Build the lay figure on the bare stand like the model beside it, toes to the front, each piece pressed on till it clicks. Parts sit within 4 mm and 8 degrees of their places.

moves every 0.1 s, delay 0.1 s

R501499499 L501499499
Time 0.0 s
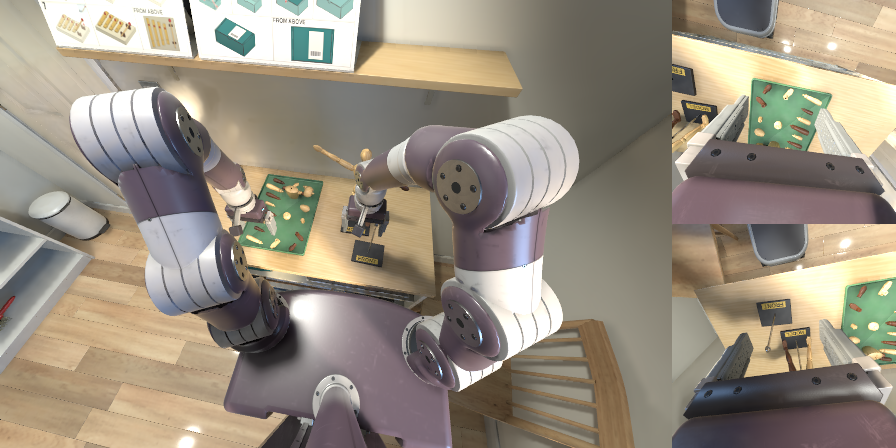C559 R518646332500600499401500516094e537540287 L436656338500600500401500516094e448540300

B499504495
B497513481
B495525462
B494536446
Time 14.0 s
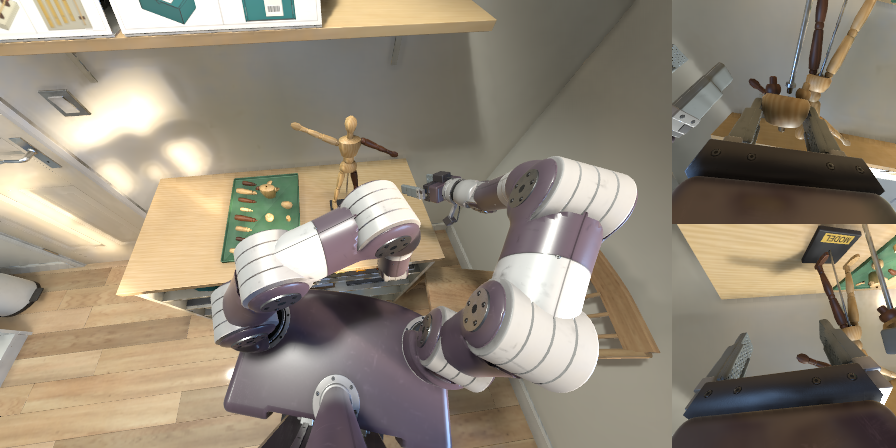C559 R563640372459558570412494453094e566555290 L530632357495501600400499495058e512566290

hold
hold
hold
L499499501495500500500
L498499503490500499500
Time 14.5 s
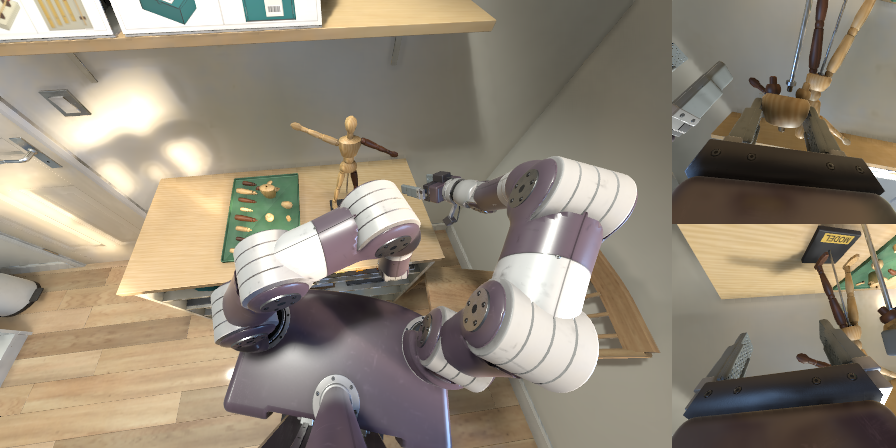C559 R563640372459558570412495453094e567555290 L530632357495500600400499495058e512565290

L497499504487499499500
L498499504487499499500
L499499504487499499500
L499499503486500499500
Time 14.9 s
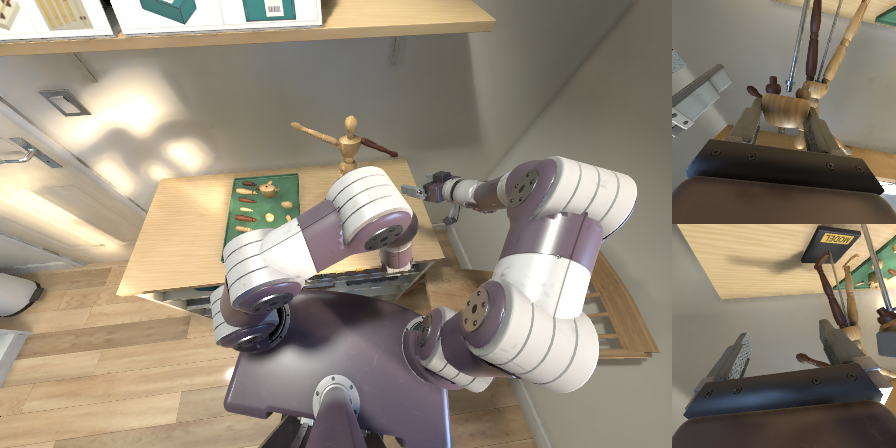C559 R563640372459558570412495453094e567555290 L530632359494516598400499494058e507558290

L498498503486500498500
L498498503488499498500
L498499501492499499500
L499499500497500500500
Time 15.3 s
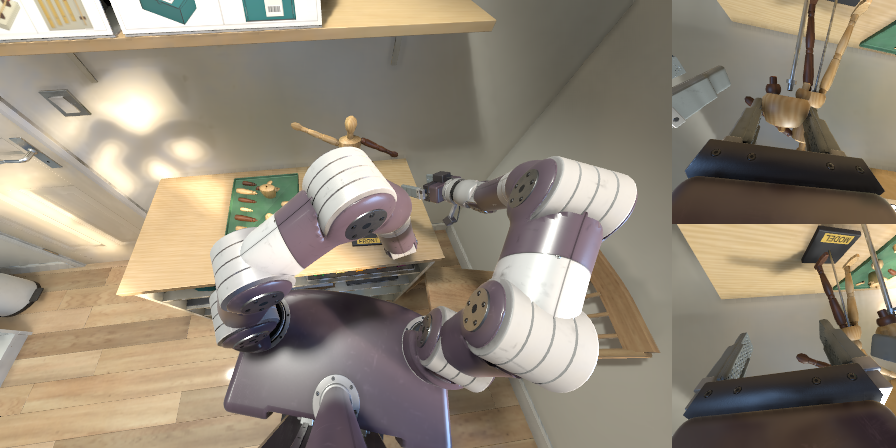C559 R563640372459558570412495453094e567555290 L529632361494535593400500493058e501551290

hold
hold
hold
L498501500
L497502501500501500500
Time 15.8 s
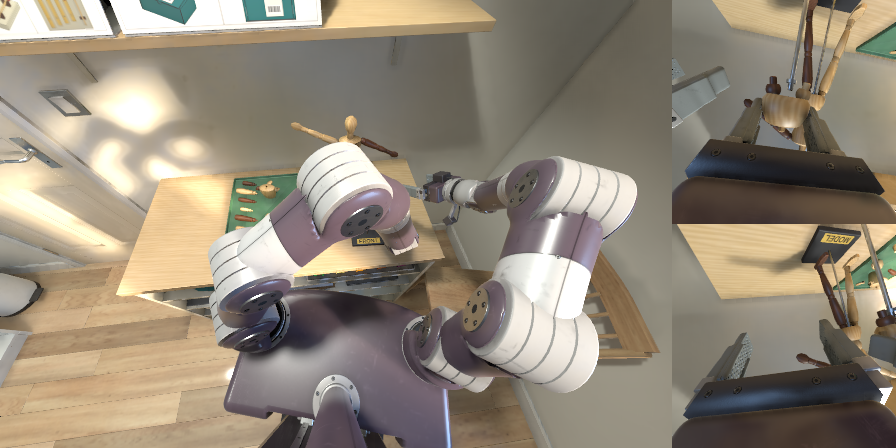C559 R563640372459558570412495453094e567555290 L529632361494538592400500493058e500551290

L497503501
L498503499
L499503499
L499503499
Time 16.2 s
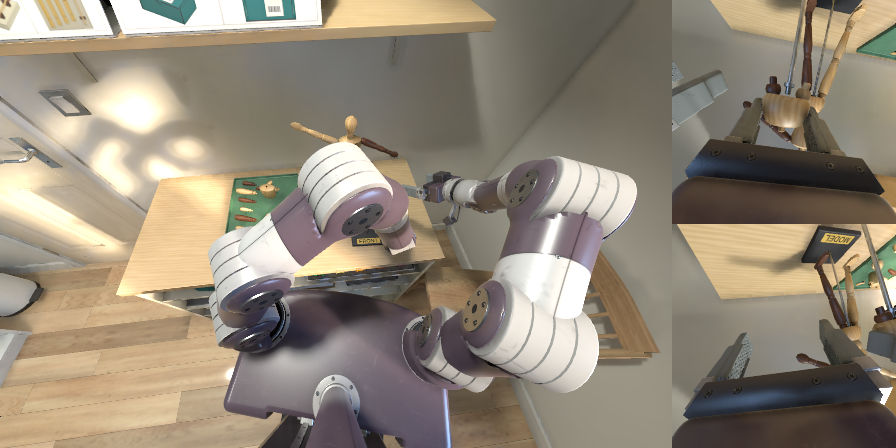C559 R563640372459558570412495453094e567555290 L529633362494538592400499494058e500551291

L499504499
L499504499
hold
hold
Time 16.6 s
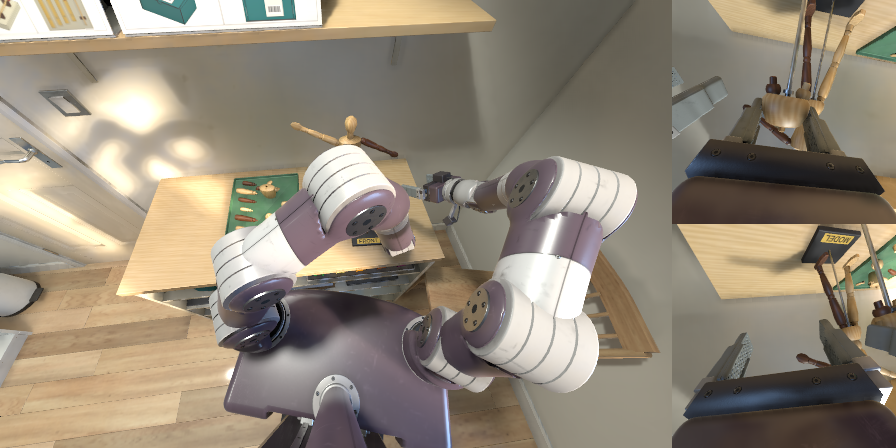C559 R563640372459558570412495453094e567555290 L529635362494538592400499494058e501553291

L498499499
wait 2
L499503499
L499508499
L498510499499500500500
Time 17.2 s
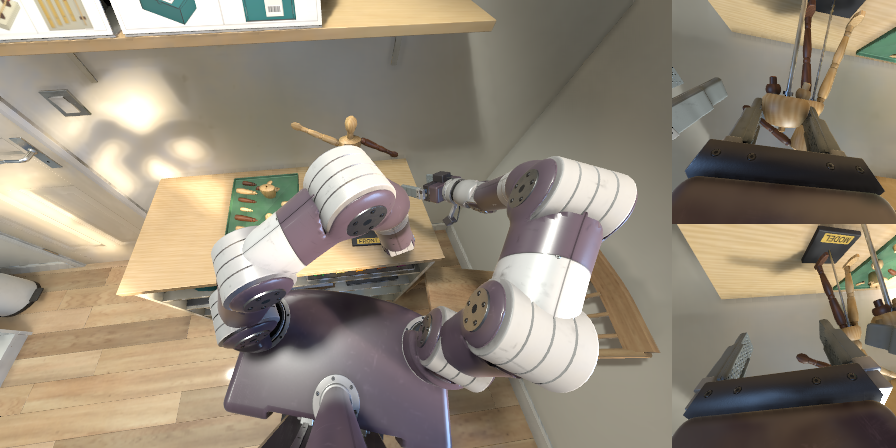C559 R563640372459558570412495453094e567555290 L529635362494538592400500494058e502553291

L498512500
L498513500
L498512500
L498508500
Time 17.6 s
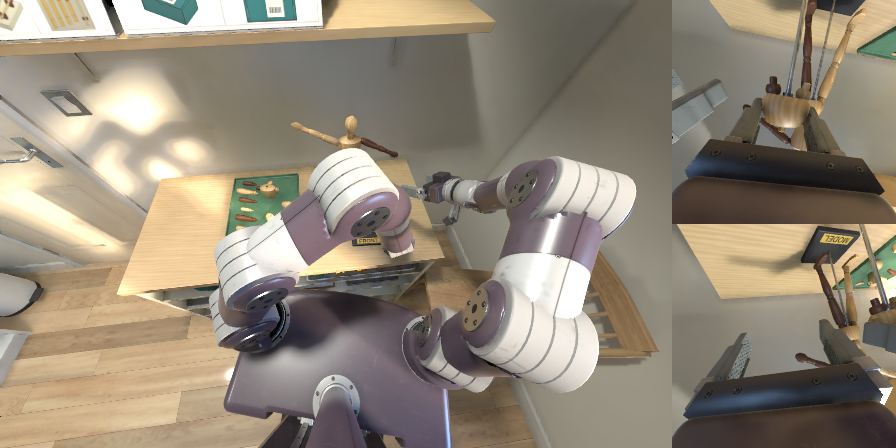C559 R563640373459558570412495453094e567555291 L530636362494535593400500494058e503554293

L498504500
L498503500
hold
hold
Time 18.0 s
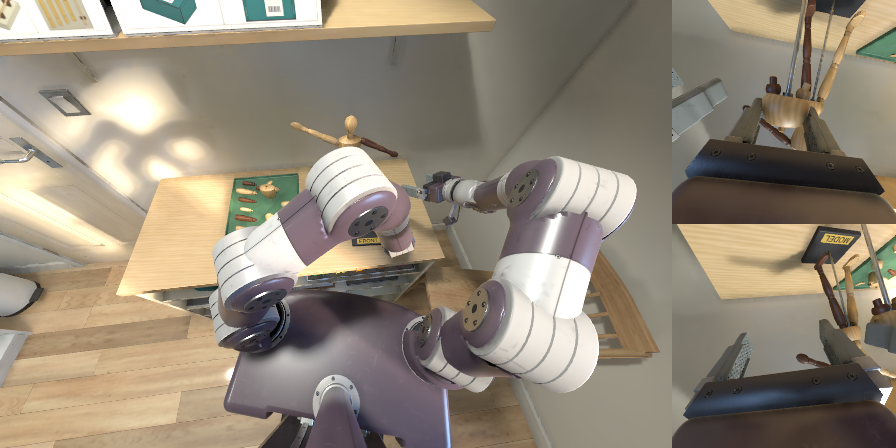C559 R563640372459558570412495453094e567555290 L529636362494537593400500494058e502553292

L498499499
L498497499500500500500
L498496498
hold
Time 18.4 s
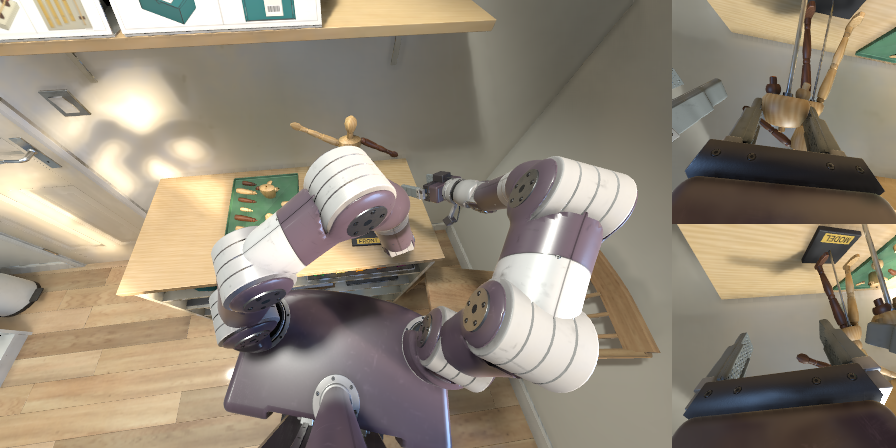C559 R563640372459558570412494453094e566555290 L529636361494538592400499494058e501553291

hold
L499496499500500500510
L499496499500500500509
L498499498
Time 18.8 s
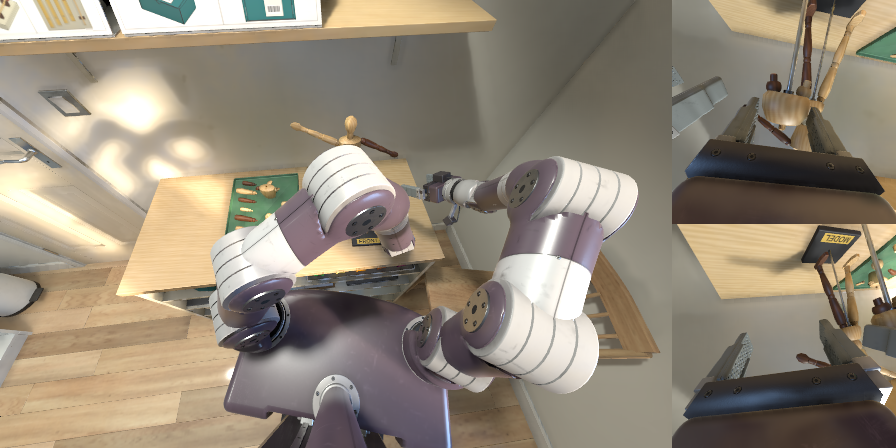C559 R563640372459558570412495453094e566554289 L529635361494538592400500494068e501552291

hold
L499498494
L500494483
L497490477501499499500
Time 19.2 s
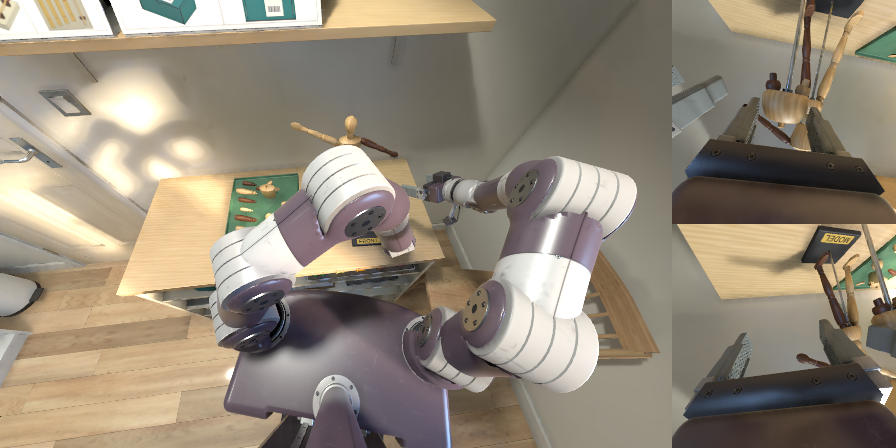C559 R563640372459558570412494453094e567555290 L529634360494538592400500494067e501552290

L492488478501496498500
L482488486502490497500
L469489496503484495500
L456492505503478495500
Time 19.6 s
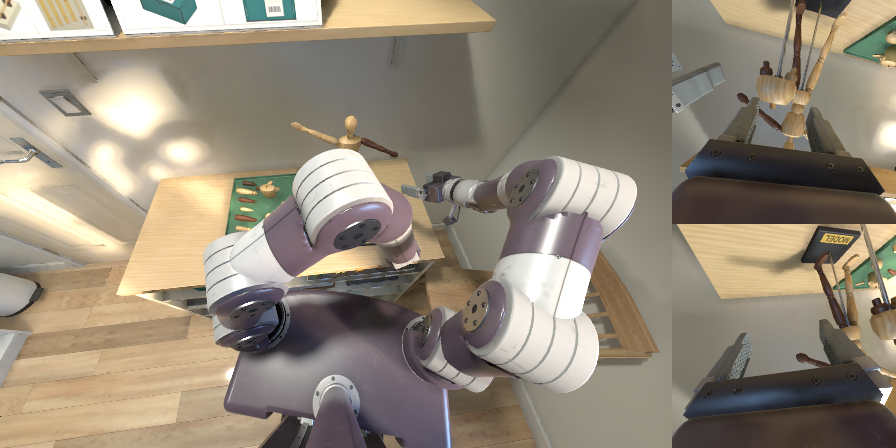C559 R563640372459558570412495453094e567555290 L525629353487536592401503485067e499549286

L446496510503474496500
L440504513501471500500
L437512515498471505500
L437519518495472508500
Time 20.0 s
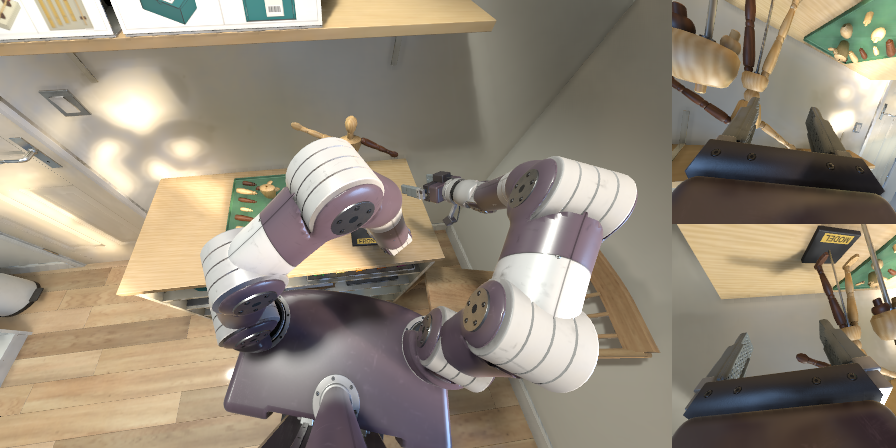C559 R563640372459558570412495453094e567555290 L503629357456534583413507451067e497549290

L439524519493475510500
L440528520491479510500
L442529520490482509500
L443529520491484507500
